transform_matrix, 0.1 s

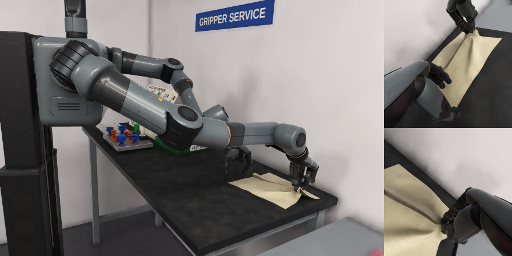R 761 -166 46, 1 3 -100, 91 42 2, 0, tips 16 36 122, 24 48 124, 6 48 121, -14 43 56. L 587 -39 55, -9 -2 -100, -99 -13 9, 54, tips 16 -12 123, 27 -82 125, 6 -82 124, -13 -40 67. Base. Camera 224 -979 452, 19 95 -24, 98 -19 4
right matrix: -0.420 0.907 0.012 0.761 0.907 0.420 0.027 -0.166 0.019 0.022 -1.000 0.046; gripper: 0.000; thumb: 0.016 0.036 0.122; index: 0.024 0.048 0.124; middle: 0.006 0.048 0.121; ring: -0.014 0.043 0.056
left matrix: 0.127 -0.988 -0.093 0.587 -0.992 -0.126 -0.015 -0.039 0.003 0.095 -0.996 0.055; gripper: 0.054; thumb: 0.016 -0.012 0.123; index: 0.027 -0.082 0.125; middle: 0.006 -0.082 0.124; ring: -0.013 -0.040 0.067
base: 0.000 0.000 0.000

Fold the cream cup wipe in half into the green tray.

right matrix: -0.420 0.907 0.011 0.761 0.907 0.420 0.027 -0.166 0.019 0.021 -1.000 0.046; thumb: 0.021 0.063 0.109; index: 0.023 0.030 0.116; middle: 0.006 0.040 0.116; ring: -0.013 0.043 0.056
left matrix: 0.127 -0.990 -0.058 0.616 -0.992 -0.126 -0.012 -0.029 0.004 0.059 -0.998 0.057; gripper: 0.053; ring: -0.013 -0.040 0.066
